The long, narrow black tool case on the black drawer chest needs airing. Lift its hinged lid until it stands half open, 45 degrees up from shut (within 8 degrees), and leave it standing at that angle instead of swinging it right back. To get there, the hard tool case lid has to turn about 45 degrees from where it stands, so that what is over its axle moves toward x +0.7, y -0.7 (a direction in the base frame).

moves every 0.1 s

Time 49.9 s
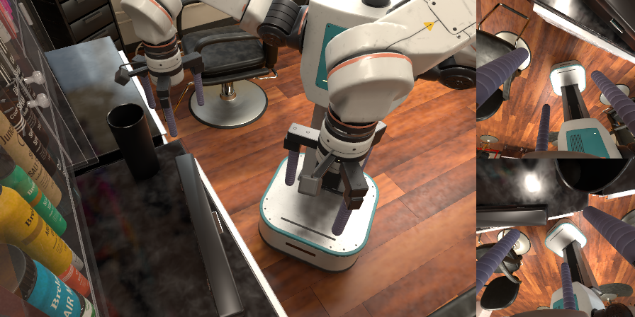C549 R462628393500600500411500545116e446575489 L535618328500600500411500545116e620537376

R501499501 L502499501
Le501504494
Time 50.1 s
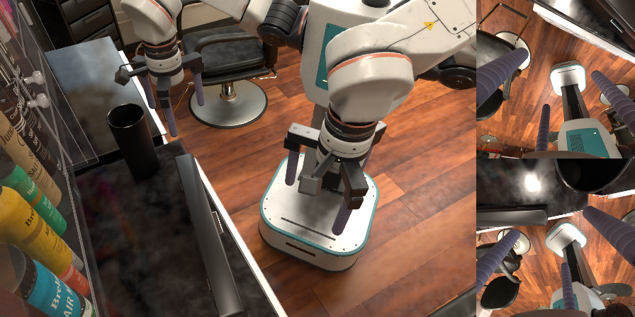C549 R462628393500600500411500545116e446575489 L535618328500600500411500545116e620537377

Le505508487
Le507510482
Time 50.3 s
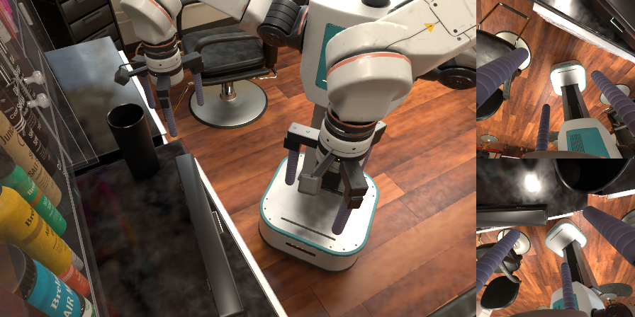C549 R462628393500600500411500545116e446576490 L535618328500600500411500545116e621539374

Le508511482
Le507512482
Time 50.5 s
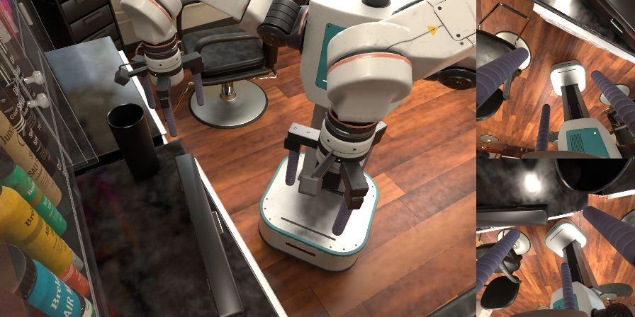C549 R462628393500600500411500545116e446575490 L535618328500600500411500545116e624541371

R502499501 Le506512483
R503500499499499502500 L500501499499500501500
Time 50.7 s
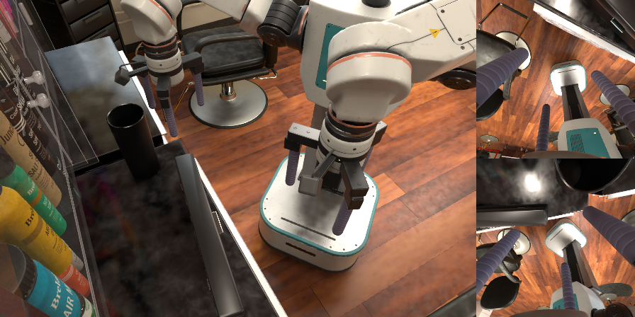C549 R462628393500600500411500545116e446576490 L535618328500600500411500545116e625543367

R505501496498498504500 L498504497498501502500
R509503492497497507500 L496507493496501503500
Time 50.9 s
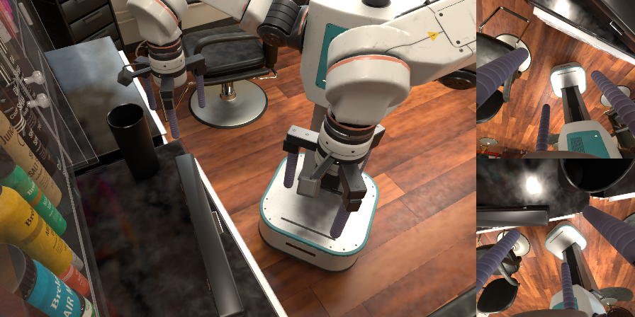C549 R463628392496600498410497544116e446575489 L534619327498600498411500546116e626543366

R512506488496495511500 L493510490495501504500
R514508485495494513500 L492513487494502505500e500507491
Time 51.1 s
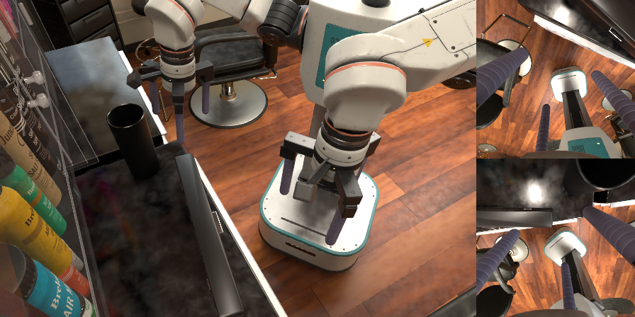C549 R465630390489599496409492541116e447573487 L533621325496600495411499546116e626544366

R516508483494493514500 L491515486493502506500e501507491
R516508482493493515500 L490516486492502506500e500506493
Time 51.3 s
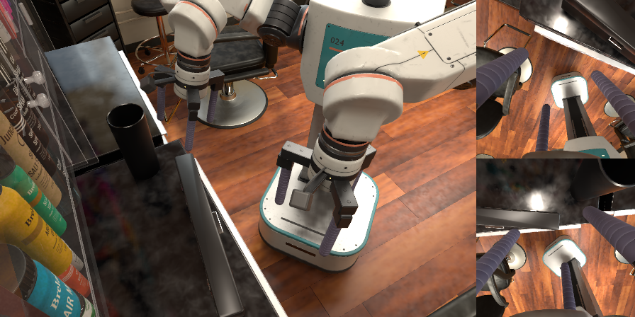C549 R469632384476597490408481536116e448571483 L530626321491599489412497548116e626545364

R515508482493493516500 L489516487492503506500
R515508482494493515500 L488515488492503506500
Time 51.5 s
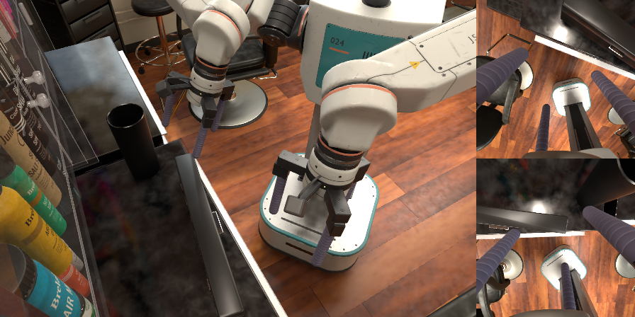C549 R471634380465592484410471532116e449568479 L527629318486598483414496551116e626546363

R516508482494492515500e508490474 L489515488492502506500
R516507482493492515500e509491473 L489516488492502506500
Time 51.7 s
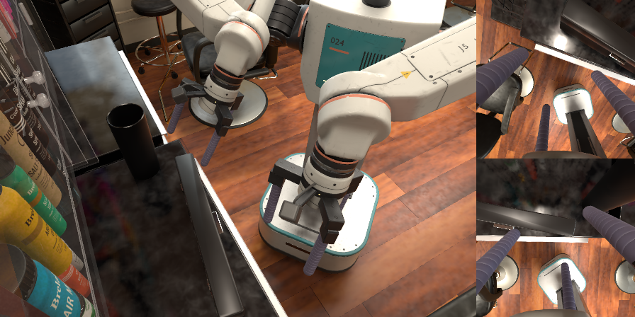C549 R475636376456587478412462528116e451566473 L524633315482596478415496552116e626547362

R516507481493493515500e510490471 L489516488492502506500
R516507481493493515500 L489515489492502506500
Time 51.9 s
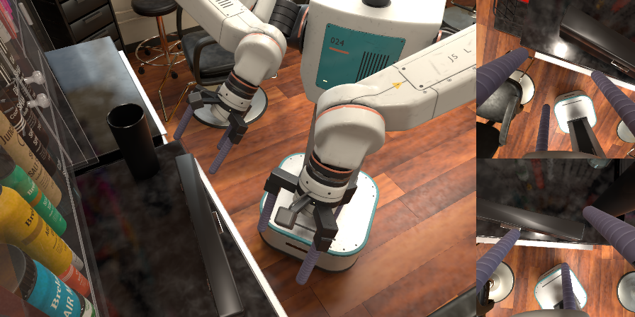C549 R478638371447580472415453525116e453563467 L521637312477593473416495554116e625548361

R516508481494492515500 L489516490492502506500
R515508481494492515500 L489516490492502506500
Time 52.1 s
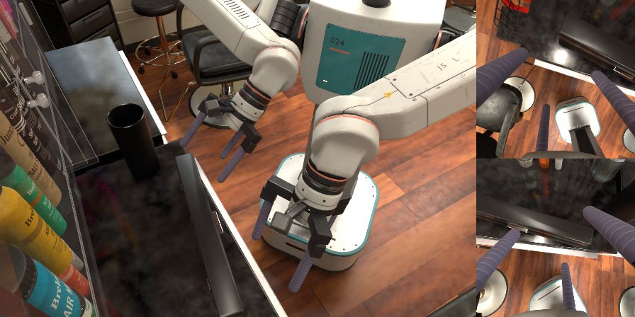C549 R481640367440572465420444522116e457560459 L518641310472591468417494555116e624548361

R515508481494493515500 L489516490492502505500e490505496
R514507481493493515500 L488516490492502505500
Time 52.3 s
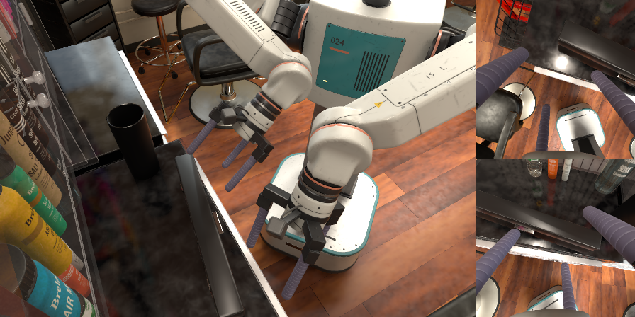C549 R483642363435565461424438521116e462557451 L516643308469588464418494557116e622549361

R514508481493492515500e521499462 L488517491492502506500
R513508480494492515500e522503461 L487516492492502506500
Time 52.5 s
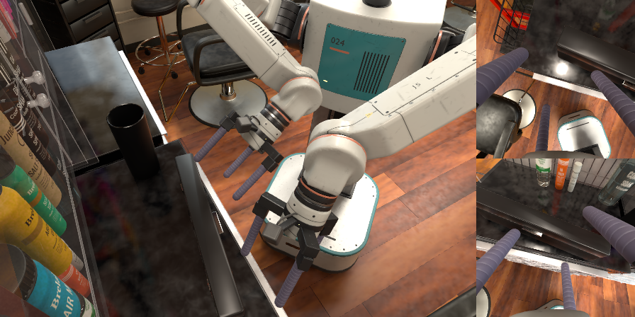C549 R487644358430553452433429520116e467556442 L512648306464584459419494559116e619549361

R512509480494493514500 L487516493492502506500
R510509480494493514500 L488515494492502506500
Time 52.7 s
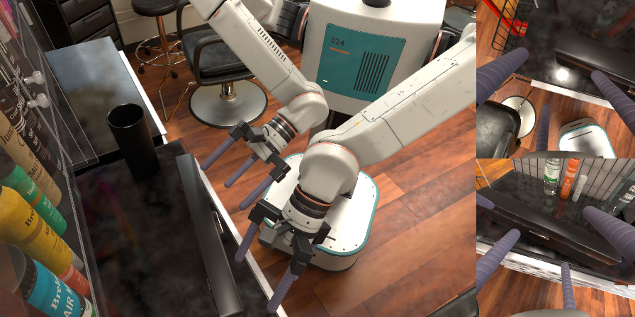C549 R488646354428545448438424520116e473556434 L510651304461581456420494560116e614549363

R507508481494493513500 L490513495493502505500
R502507483495494512500 L491512496494502504500e477503507
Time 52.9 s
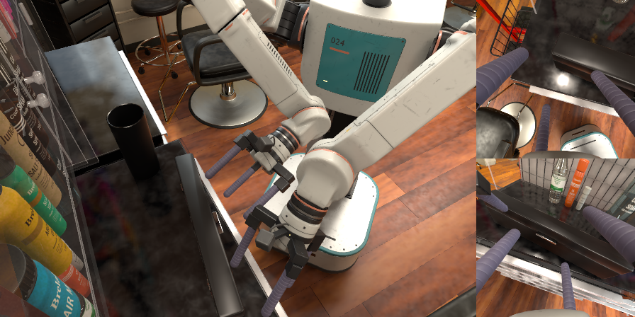C549 R490648349426536443445419520116e478557426 L507655303457577452421494561116e608548367

R497505487496495510500 L492511497495502504500e482505504
R495503492497496507500 L494508498496501503500
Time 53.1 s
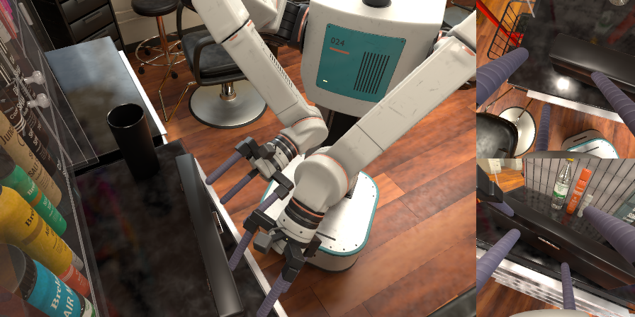C549 R489650346426527438452414520116e481559422 L505658302454573450423494563116e604549368

R495501497498498504500 L497503500
R498500500499499502500 L499500501499500501500
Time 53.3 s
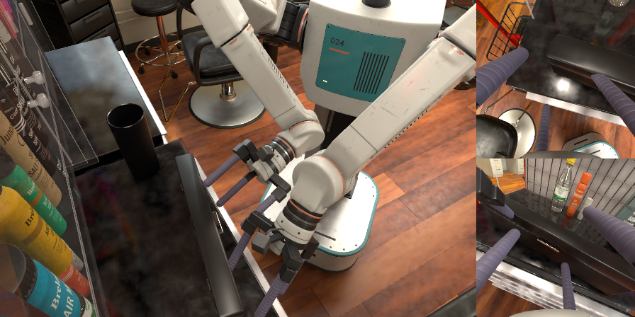C549 R487650345426524437454414521116e481560421 L504659302453572449423494563116e602549369

R500499501
hold
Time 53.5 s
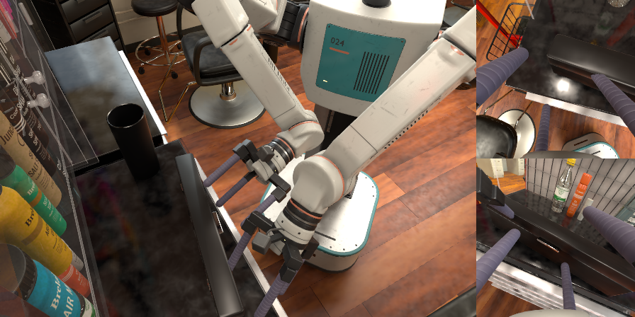C549 R487650345426524437454413521116e481560421 L504659302453572449423494563116e602549369

hold
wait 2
R501498501
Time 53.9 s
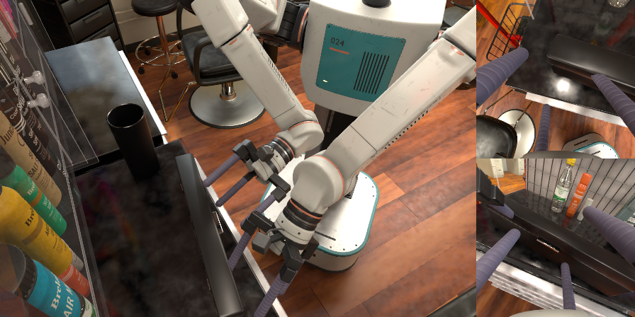C549 R487650345426524437454413521116e481560421 L504659302453572449423494563116e602549368

L502498501
hold
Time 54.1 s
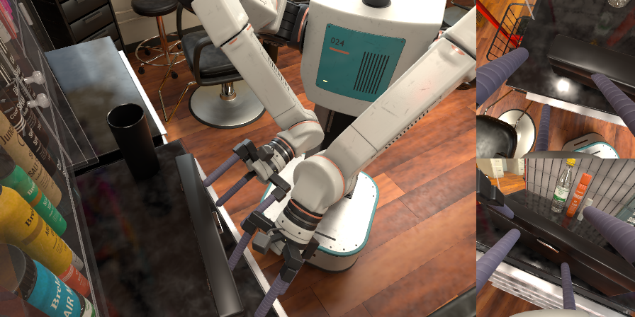C549 R487650345426524437454413521116e481560421 L504658302453572449423494563116e602549369

R501499502
hold
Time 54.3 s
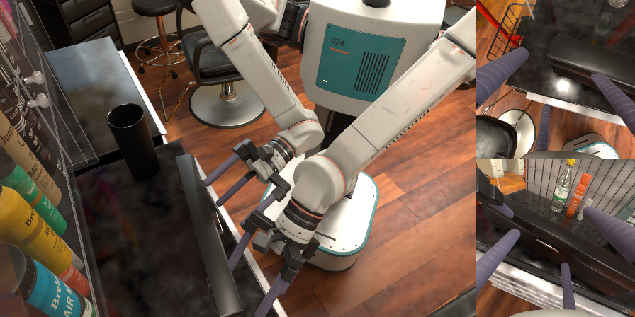C549 R487650345426524437454413521116e481560421 L504658302453572449423494563116e602549369

hold
R491500497 L490504498
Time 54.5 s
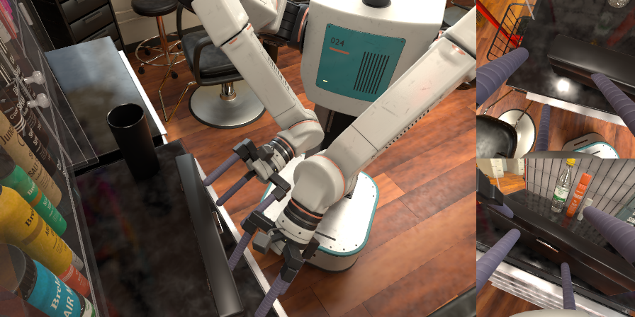C549 R487650345426524437454413521116e481560421 L504658302453572449423494563116e602549369

R483502495499501499500e483509505 L480508494499500500500
R481502495498501498500 L479509494
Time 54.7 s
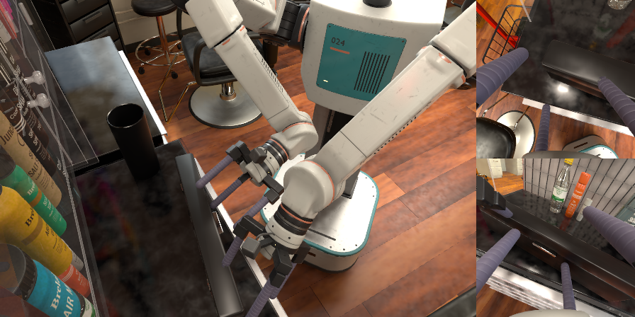C549 R482650344426524438454414522116e478562422 L499661300453572449423494563116e598552368

R485501497498500498500 L485506496
R490499499498500499500 L492506499
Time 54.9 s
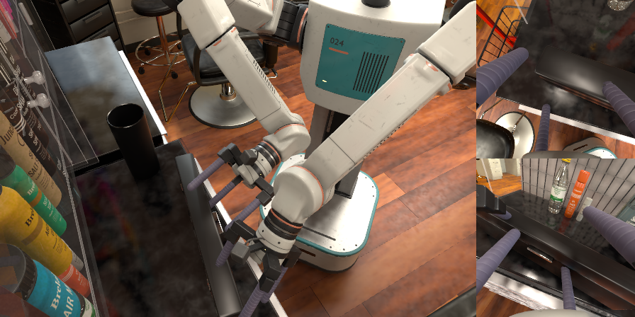C549 R479651343426524437452415523116e475563424 L496663299453572449423494563116e595554367

R493498500498501498500 L497506500
R495498500497501497500 L499508500
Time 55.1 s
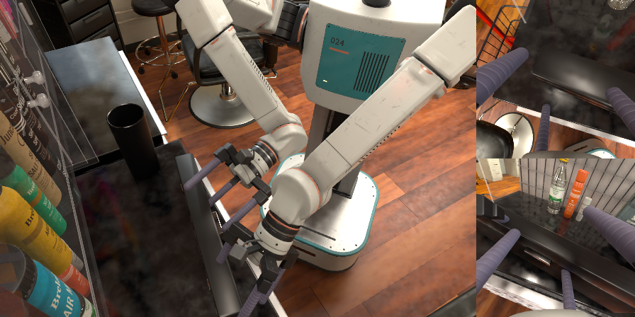C549 R477651343426524437451416525116e474563425 L495664299453572449423494563116e594556367

R496499501496501497500 L500508500
R498501502495501496500 L500506500
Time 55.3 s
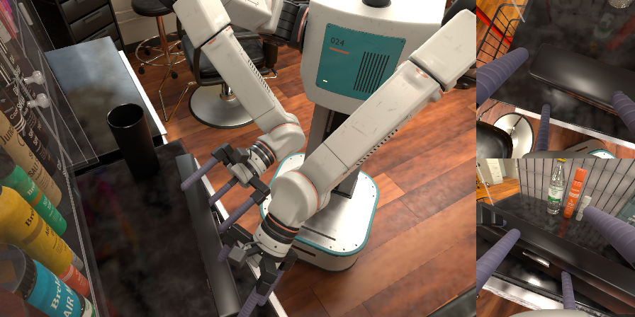C549 R476651343426524437449419528116e473563426 L495665299452571449423494563116e593557366

R499501502494501495500 L501505500
R499499502496500494500 L501506500500500500500
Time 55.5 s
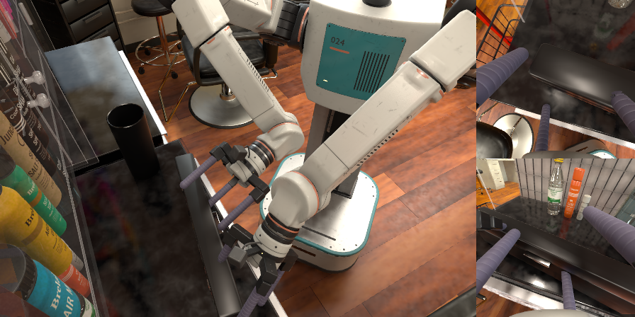C549 R476650343427524436447421532116e472564427 L494665299452571449423494564116e593557366

R499500501498499493500 L501507500500500501500
R499499501497499491500e484504515 L501507500
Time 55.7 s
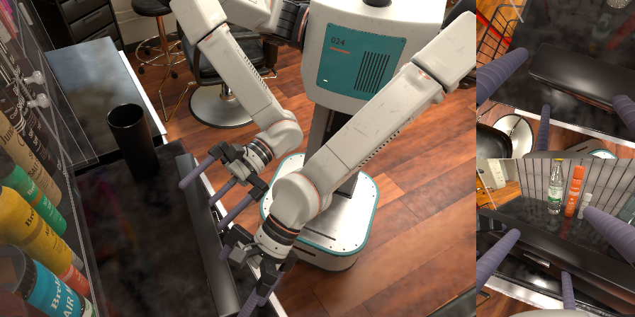C549 R476650343428526436444423532116e470564429 L494666299451571450424493564116e593557366

R498498501496498490500 L501507500499499501500
R497498501496498490500 L501508500
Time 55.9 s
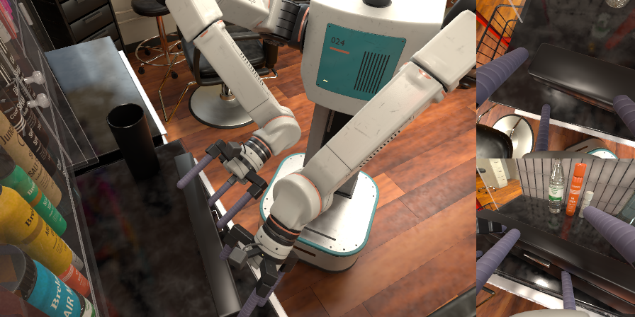C549 R476649344430528435441425531116e468564432 L494665299451571450424493565116e593557366

R497498500495498490500
R498499500495499491500 L500509500498497502500
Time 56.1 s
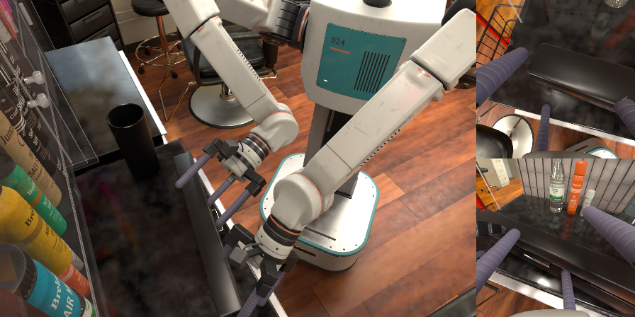C549 R476649344431530434439427530116e466564434 L494665299450572451425493565116e592557367

hold
L500509499
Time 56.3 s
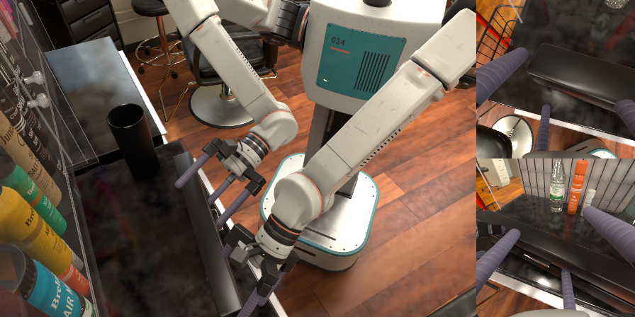C549 R476649344432531434438427530116e465564435 L494665299450571451425492565116e593557367

hold
L500508499498497500500
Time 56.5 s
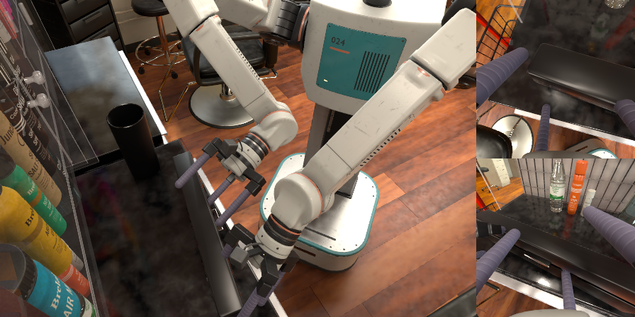C549 R476649344432531434438427530116e465564435 L494665299450571451425492565116e593557367

R499500499497501495500 L500503499499497499500e503507491
R500500499498501497500 L500496499499497498500e508506488
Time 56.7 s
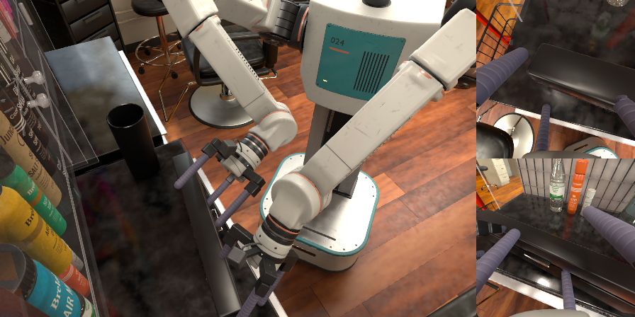C549 R475649344432531434438427530116e466563435 L494665299452572451424494565116e593557366

R501497500498501498500 L501489500499498498500e510502491
R501494500498501499500 L502482500500498499500
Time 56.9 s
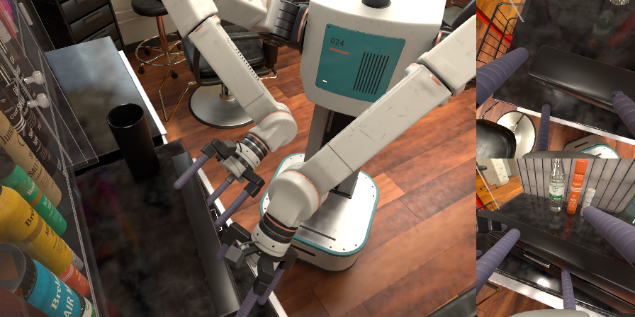C549 R475649343431531434438427530116e466563435 L494663299455574450423496564116e596558364

R500492500498501500500 L507477502
R500492500 L514477505499499501500
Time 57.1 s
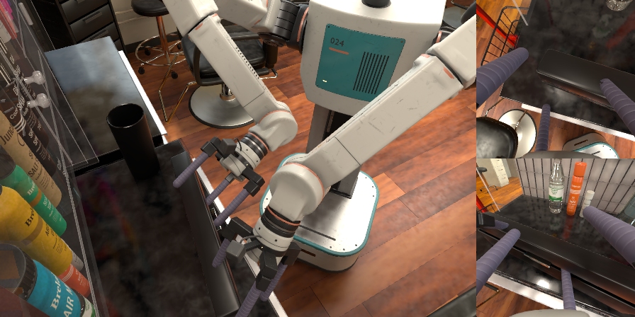C549 R475647343431530435439427531116e466563436 L496658300455574450423496563116e599556364

R499492500 L521478508
R499492500 L527480510499500502500e522480510
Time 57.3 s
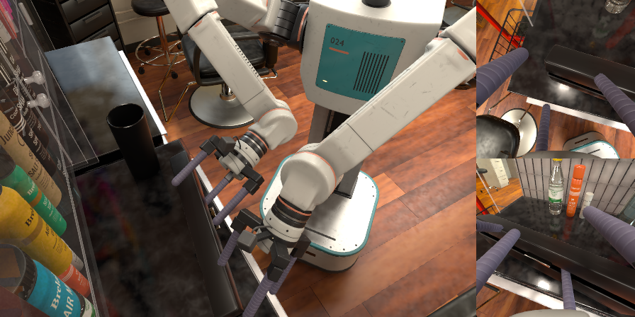C549 R474646343431530434439427531116e466562436 L501653301454573449423496563116e602551367

R498491499 L531482511
R498491499 L532485512500500502500
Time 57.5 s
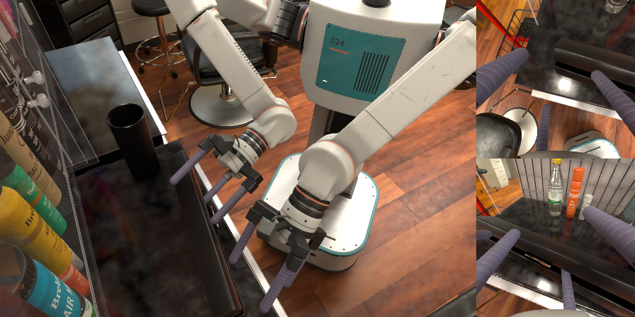C549 R474644343431530435439427531116e466561438 L508650303453572449423495563116e608546370

R497491499 L529488511500500502500
R497491499 L525492509
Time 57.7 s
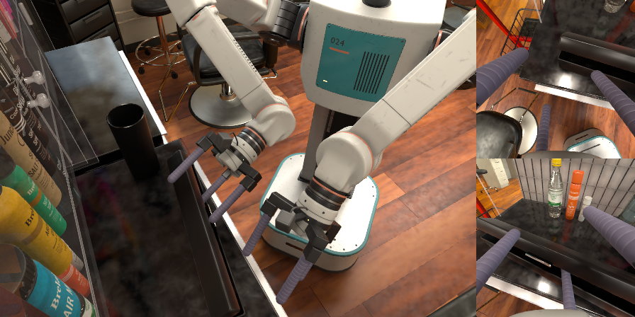C549 R473642342431530435439428531116e465561439 L514647306452571449423494564116e613541373

R497493499 L519495507
R498496500 L513498505
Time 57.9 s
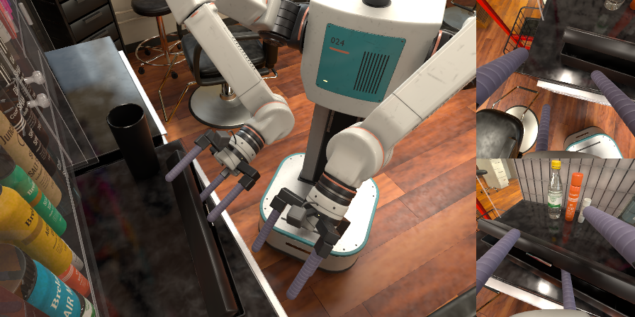C549 R472641342431530435439428531116e465560440 L518646307452571449423494564116e617540374

R499497500 L507499503
hold
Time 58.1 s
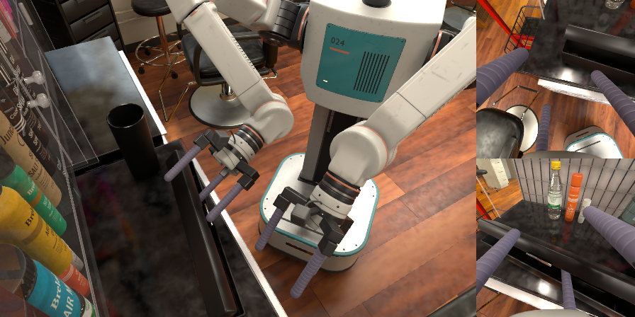C549 R472641342431530435439428531116e465560441 L519647307452571449423494563116e618539374

R500499501
hold
hold
